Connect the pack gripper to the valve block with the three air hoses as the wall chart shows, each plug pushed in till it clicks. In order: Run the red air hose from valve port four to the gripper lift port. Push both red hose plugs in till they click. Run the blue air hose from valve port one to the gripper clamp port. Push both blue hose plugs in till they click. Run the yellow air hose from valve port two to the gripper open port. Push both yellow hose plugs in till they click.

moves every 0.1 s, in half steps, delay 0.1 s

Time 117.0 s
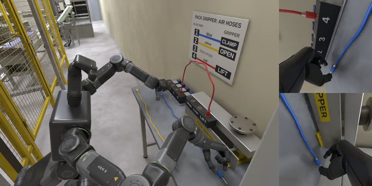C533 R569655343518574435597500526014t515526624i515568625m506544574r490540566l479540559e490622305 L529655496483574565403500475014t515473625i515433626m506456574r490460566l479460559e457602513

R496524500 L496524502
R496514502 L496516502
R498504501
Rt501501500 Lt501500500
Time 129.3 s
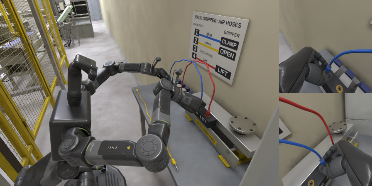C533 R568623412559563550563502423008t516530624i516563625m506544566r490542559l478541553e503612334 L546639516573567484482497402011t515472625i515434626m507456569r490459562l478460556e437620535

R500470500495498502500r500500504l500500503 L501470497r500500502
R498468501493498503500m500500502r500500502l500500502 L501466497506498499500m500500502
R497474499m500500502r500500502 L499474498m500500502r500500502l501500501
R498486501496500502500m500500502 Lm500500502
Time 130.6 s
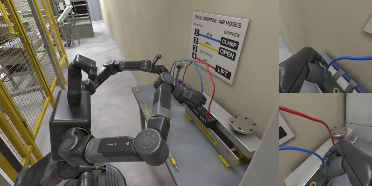C533 R568617412557567547564500423004t515533624i516560626m507543574r490540566l478539559e502608337 L547633516573567487483500402002t515466625i516441626m506457574r490460566l479461560e439617533

Ri501495500 Lt500495500i500506500
Rt500503500i501494500 Lt499495500i500507499
Rt500504500i500496500 Lt500496499i501507498
Ri500499499 Lt500490497i502513496m500500498r500499498l500500499
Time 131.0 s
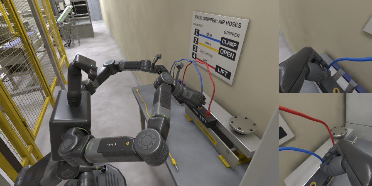C533 R568617412557567547564500423000t515535624i516556626m507543574r490540566l478539559e502608337 L547633516573567487483500402000t515464625i516444627m506457574r490460566l479461560e439617533

Rt500503499i501494498 Lt501484494i503519493m500500497r500500497l501500497
Rt501509497i502487496m500500498r500500498l501501498 Lt501483494i503520493
Rt501514495i503482494m500500497r500500497 Lm500500497r500500497l501499497
Rt501515495i503482493m500500497l501501497 Lm500500497r500500497l501499497
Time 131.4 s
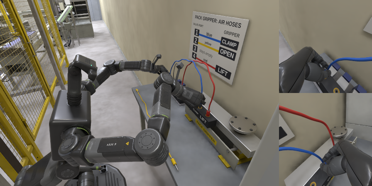C533 R568617412557567547564500423000t515536624i516555626m507544573r490540565l479539558e502608337 L547633516573567487483500402000t516463625i521447626m506456571r490460563l479461557e439617533

R497502499m500500497r500500497 L499500498m500500497
R497510499m500500497r500500497l500500498 L499506498i493513494m500500497r500500497l500500498
R497518499m500500497l500500498 L499514498i492512495m500500497l500500498
R500526500m500500497r500500497l500500498 L500520500m500500497r500499497l500500498
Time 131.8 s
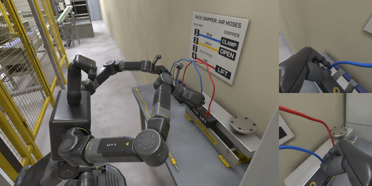C533 R568617412557567548564500423000t516536624i516554626m507544569r490540561l479540556e502608336 L547634516573567487483500402000t517463625i525450626m506456568r490460560l479460554e439618534

R501532502 L501530502i496515493m500500497l500499498
R501536502m500500497r500501497l500501498 L500538500m500500497r500499498
R502538504 L498542501i503517493m500499498l500499499
R502540504m500500497r500501498l500501498 L500542500m500499498r499499499l500499499
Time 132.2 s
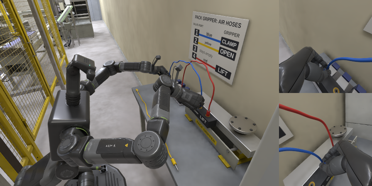C533 R568619411558565548564500423000t518536624i516554626m507544566r490540559l478540553e502609336 L547634516575565487482501402000t517462624i517447626m506456564r490459557l479459552e439619534

R502530504 L500544500
hold
R502518504m500501499r500501499l500501499 L498530501r500499499
R502508504 L497508499e500494500
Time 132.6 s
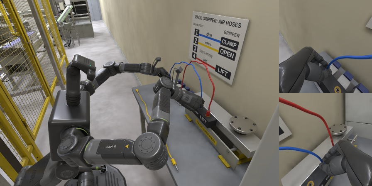C533 R568621411558566548564500423000t518536624i516554626m507544563r490541557l478541552e503610335 L547638516574566487482501402000t518462624i518447626m506455563r490458557l478458551e439620534

R502504504e499492503 L497498499e499488498
R499504503r500501499
hold
hold
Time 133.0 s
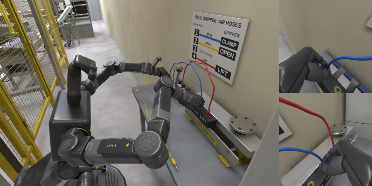C533 R568621411557567547564500423000t518536624i516554626m507545563r490542556l478542551e502609335 L547638516573567487482501402000t517462624i518447626m506455563r490458556l478458551e439619534

hold
hold
hold
hold
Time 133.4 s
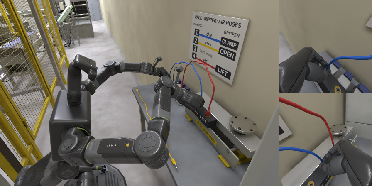C533 R568621411557567547564500423000t518536624i516554626m507545563r490542556l478542551e502609335 L547638516573567487482501402000t517462624i518447626m506455563r490458556l478458551e439619534

hold
R499504503t499514495i503484494r499501500 L496500500r500499500
Rt498509497i502490496m500500502r500500502l501499501 L496498500t499491497i501511496m500500503r500500502l500501501
R499502503t498499499i500503499m500500504r500498506l501499503 Lt498503499i499497499m500501506r500502506l500501503
R498500501t497491500i498511499m500498508r500498505l501498507 L494496501t498510500i498488499m500499508r500502505l501503506
R487496490t497490500i498512499m500499506r500498508l501498506 L481492502t498511500i497486499m500502508r500502507l501502507
R472490477t498491501i498512500l500499504 L463488505t498510500i497486499m500500506
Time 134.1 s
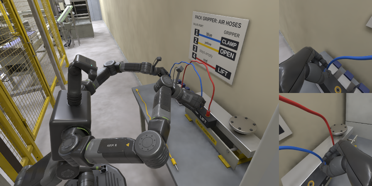C533 R568621412557567547564500423005t516532624i516560625m507543569r490541561l479540556e502609336 L547637516573567487483500402004t516467624i517441625m506456569r490459561l479461555e439618534

R460484463496498500500t499496500i499505500m500500502l500499502 L447484504503502503500t499504500i498494500m500501504r500500504
R455486457490494502500t500499500m499500502l500500502 L438486503508506508500t500501500i499499500l500500501
R457492453481488506500i500499500 L442492502514512516500
R465502456472484510500m500500502 L449498499519516522500i500502500
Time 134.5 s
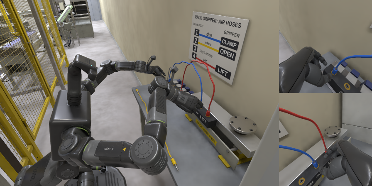C533 R560619405555570546566497425014t515526624i515568625m506543572r490540566l479539559e500608329 L536635517571570488480503402014t515474624i515432625m506457574r490460566l479461559e431618538

R471506460467482510500m500500502 L458502494523518527500
R476510465467480510500 L464504494523518527500e487482501
R476508467467480510500 L466504493523520527500
R477508468467482510500 L466504493524520524500
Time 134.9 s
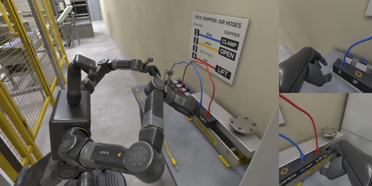C533 R554621397544582535576487436014t515526624i515568625m506543574r490540566l479539560e496606322 L527636517556583492466514407014t515473624i515433625m506457574r490460566l479461559e426616539

R477510468465482509500 L464508492523520527500
R477512468465482511500 L466506493523518527500
R476512467467482510500 L466504493523518527500
R476514467467480510500 L465504491525518526500
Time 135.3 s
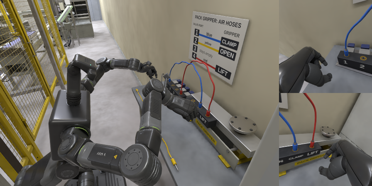C533 R549623390534592519584479451014t515526624i515568625m506543574r490540566l479539560e494604318 L519638516539592500451521416014t515473624i515433625m506457574r490460566l479461559e424614540

R477514468466480508500 L465504491524518524500
R475516469467482510500 L465506491522518525500
R475518469467482510500 L465506491523518527500
R475520469465482511500 L465506491523520527500
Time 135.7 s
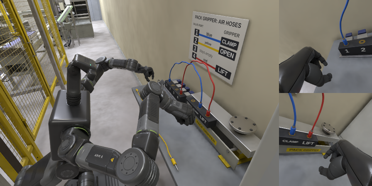C533 R544627383526597502592476468014t515526624i515568625m506543574r490540566l479539560e491603315 L512639515523596512437525427014t515473624i515433625m506457574r490460566l479461559e423612540

R477520468465482509500e496502495 L465506491523520527500e498484496
R475520469467480510500e491500491 L465508491523518527500
R475522469467480510500 L465506491524518524500
R475524467467482510500 L465508489525518526500
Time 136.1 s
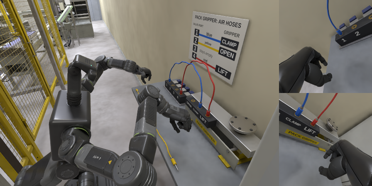C533 R539632376520596482597478486014t515526624i515568625m506543574r490540566l479539560e490604312 L505641514508596526423523440014t515473624i515433625m506457574r490460566l479461559e422610539

R475522469466482508500 L465506491523518527500e497486499
R475524469467482510500 L465508489523518527500e500482496
R474526470467482510500 L464508492522518525500e498486496
R474528470465482511500 L464510492522518525500e505496496
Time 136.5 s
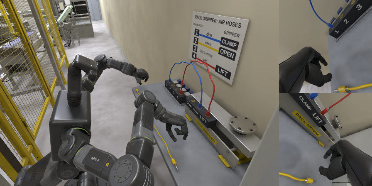C533 R533638368516590459599485506014t515526624i515568625m506543574r490540566l479539560e487604308 L496643513494590544411516456014t515473624i515433625m506457574r490460566l479461559e422607539

R475524469467480510500 L465508491523520527500e505498498
R475526469467480510500e486492489 L465510489523520527500e505494498
R475526467467482510500e486490489 L463510490523518527500e505490496
R474524472469484509500 L465508491521516523500
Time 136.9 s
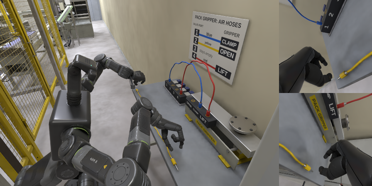C533 R529642362517581444598494520014t515526624i515568625m506543574r490540566l479539560e485604306 L490645512487581558405507469013t515473624i515433625m506457574r490460566l479461559e423606538

R483516481481490506500 L476504495514510516500
R492504492492496501500 L490500498505504507500
hold
hold
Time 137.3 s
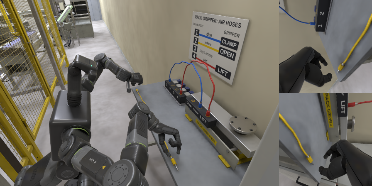C533 R526645359518574435596500527014t515526624i515568625m506543574r490540566l479539560e484603305 L486645512484574565403500476013t515473624i515433625m506457574r490460566l479461559e423605538

hold
R500526500 L500524500
R501554502 L500550500499498498500
R501560502501502502500 L498556501
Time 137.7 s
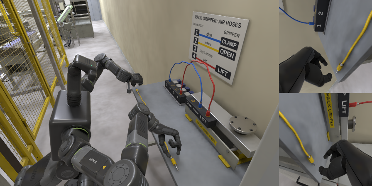C533 R526648359518574435596500527014t515526624i515568625m506543574r490540566l479539560e484604305 L486649512483574565403500476013t515473624i515433625m506457574r490460566l479461559e423606538

R499542503 L497540499
R498530501502500499500 L497530499
R496526500 L497524499
R497514499 L499514498
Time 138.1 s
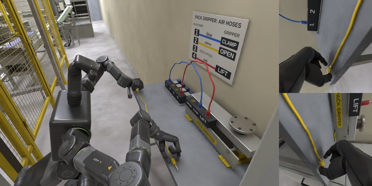C533 R526657359517575436597500526014t515526624i515568625m506543574r490540566l479539560e487608306 L486657512483574565403500475013t515473624i515433625m506457574r490460566l479461559e425610539

L499504498
R499500498t500501500
Rt501506499i501495499m500500499r500500499l500500499
Rt501509498i501492498m500500497r500500497l500500497 Lt502500500
Rt502515496i502486496 Lt501495500i500504500
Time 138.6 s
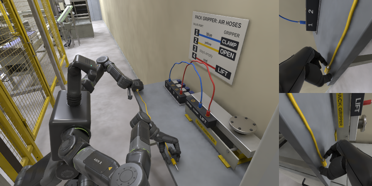C533 R526658359517575436597500526013t514527624i515567625m506543574r490540566l479539560e487609306 L486658512484574565403501475014t514473624i515433625m506457574r490460566l479461559e426611539

Rt502520493i503479493m500500497r500500497
Rt503521492i504479492m500500497r500500497l501501498
Rt503522491i504477490m500500497l501501498 Lt501495500i501506500
Rm500500497r500500497l501501498 Lt501496500
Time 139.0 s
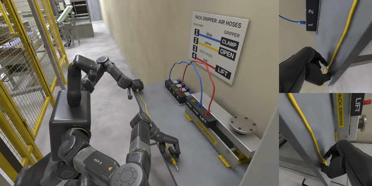C533 R526658359518575436597500526001t515536622i516560624m506543570r490540562l479540557e487609306 L486658512484574565403501475009t514470624i515434626m506457574r490460566l479461559e426611539

Rt503523490i502476489m500500497r500500497l500500498 Lt501496500i501506500
Rm500500497l500500498 Lt501496500i501507500
R496506502t506522490m500500497r500501497l500500498 Lt501496500i501508499
Lt501500500
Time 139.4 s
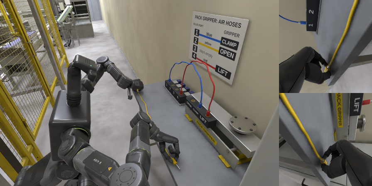C533 R526658359518575436597499526000t513536622i519559624m506543566r490540559l479540554e487609306 L486658512484574565403501475004t515466625i515438626m506457574r490460566l479461559e426611538

Rt507523490m500501498l500501498 Lt501489496i502515495m500500499r500500499l500499499
Lt503478491i505525489m500500497r500500497l501499498
Rt507524490i503477490m500502499r499501499 Lt504469486i507532484l501500497
R496488500504500498500 L493488499497500497500m500500497r500500497l501500497e491494504
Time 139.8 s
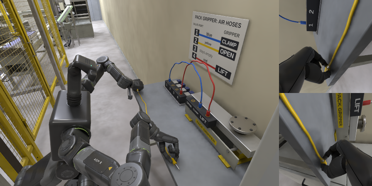C533 R526658359518575436597500526001t514536622i517559624m506544563r490541557l478541552e487609306 L486658512484574565403501475001t515464624i515440626m506457573r490460564l479460558e426611539

R490460502509500491500 L489462496494498487500m500500497r500500497e476486504
R487436506519502483500t504517494i503483494r500502499l500501499 L487440495492498477500t503473489i505528487m500500497r500500497l500500498e464482507
R485434506524504481500t501508498i502490497m500500499 L489438494490496472500t502481493i504521492m500500497r500500497l500500498
R492438508528508479500t500507498i501491497 L497446497487494466500t502486495i503516494m500500497r500500497l500500498
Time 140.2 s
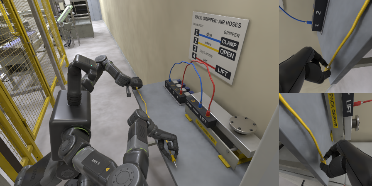C533 R525652360522578441596493526001t518536623i516560624m506545563r490542556l478542551e485607304 L485652511490577562404508474000t515464624i516441626m507456570r490460561l479461555e422609539

R500448509531510475500 L504458500486490464500m500500497l500499498
R505456511531510475500t500511497i502489497m500500501 L509468500486490464500m500500497r500499497l500499498
R505460511531510475500 L509474500486490463500m500500497
R503460512531510475500 L508474499487490462500
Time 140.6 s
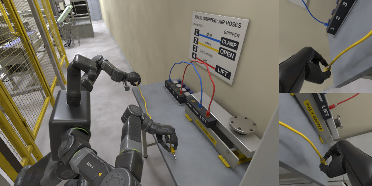C533 R525642363532584456595472516003t517535623i516560624m507545562r490543556l478542551e482607301 L486644511505584554410527467001t515465624i516441626m507456566r490460558l479460553e416609541

R502462510531510475500 L507476501486488463500m500499498r499499499l500499499
R505462511532512477500 L509476500486488464500
R506464513532512477500e500492504 L511478500486488464500
R507464516532512479500 L513478499485488465500i502515494r500498499
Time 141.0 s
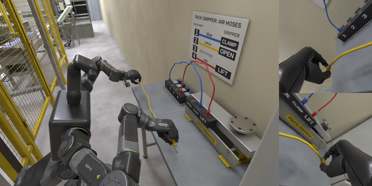C533 R527634366544585471589455501002t516535624i516560625m507545563r490543556l478542551e481607300 L489639510524585547422546457002t515465624i516441626m507455563r490458556l478459551e413612542

R506464519532512479500 L515478500483488466500e501504502
R508464523533514481500 L517478499481488467500e504498498
R510466526534514483500 L521480497479486468500
R513466529536514486500e511472530 L525482498477486468500
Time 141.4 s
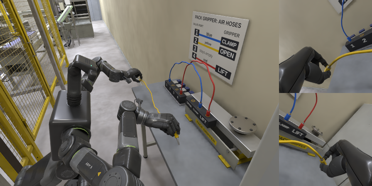C533 R529627370555583486580444482002t516535624i516560625m507545563r490543556l478542551e482605302 L493635510540583539439556444002t515465624i516441626m507455563r490457556l478459551e414613542

R515466535536514488500e505454531 L530484498476486471500
R515466539537514490500e506452539 L531484495474486472500
R515468544536514493500e515466544 L533488496473484475500
R519470548537514495500e515466548 L540488496472484475500
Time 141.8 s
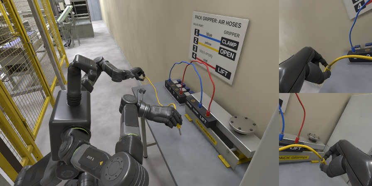C533 R533620378561579501572444460002t516535624i516560625m507545563r490543556l478542551e484598308 L499632509553579530457556429002t515465624i516441626m507455563r490457556l478459551e418612541

R522474549538514496500e516472550 L544490496469486479500
R526474554539514500500t500511496i501488496e515472553 L548488494467488480500
R529478560540512502500e513472553 L552490494467488480500t504485495i502515495m500500499
R533482564538510503500t501514495i502485494e516480552 L557494496465490480500t504484494i502517494
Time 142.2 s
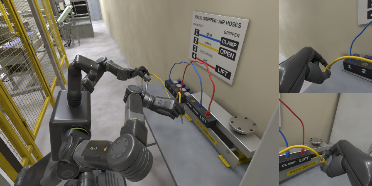C533 R538615389564575515566456439002t516535624i516560625m507545563r490543556l478542551e487592318 L509630508563576519473544414002t515465624i516441626m507455563r490457556l478459551e425613539

R539486568539508505500t502517494i503482493 L567496499464492483500t504485495i502515495
R544494570538504507500t503520492i504479491 L572498501465496485500t503482494i503518494
R549500572536500508500t503523491i505477490 L579502500466498487500t502479492i504521492
R551502571536498508500t503526489i505474488 L581500499466500487500t502477491i505524490
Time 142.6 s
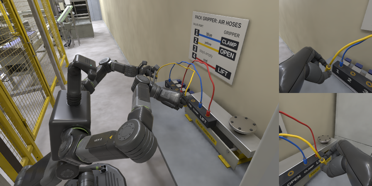C533 R546612403563571531563477426002t515535623i516560624m507545563r490543556l478542550e492590329 L523629507570571504482523404002t517465624i516440626m507455562r490457556l478459551e432614537

R552502573536498508500t503527488i505473487 L581500499465502489500t502474489i505528487e533510485
R539504557529500507500 L564500500473502492500t503472487i506530485
R519502529 L532498499487502495500t503470486i507531485
R502496505 L505496498497500497500i506531485
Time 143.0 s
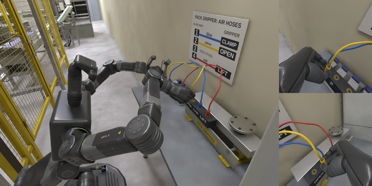C533 R557614419559565548563500423001t515536623i517559625m507545563r490543556l478542551e498594340 L540630506575565487483500401001t517464624i516441626m507455562r490457556l478459551e439617533

Rt502519492i502479491 Lt501477491i504524490
Rt502511496i501487495m500500499 Lt500485495i503516494l500499499
Rt502510497i502488496 Lt500487495
hold
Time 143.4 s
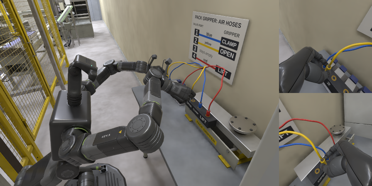C533 R557613419559564549564500423002t515535623i516559624m507545563r490543556l478542550e498594339 L540630506575564487483499401001t516464624i519440626m507455562r490457556l478458551e439617534

R499500498i502489496 Lt503486495i501516494
L499496498
hold
hold
